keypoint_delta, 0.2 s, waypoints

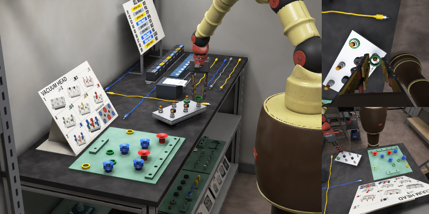R 174 900 2218, 0 100 0, 99 0 -17, 30. Camera 1006, 0 40 92, 100 1 0

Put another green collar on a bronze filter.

R498512499529500495470500505
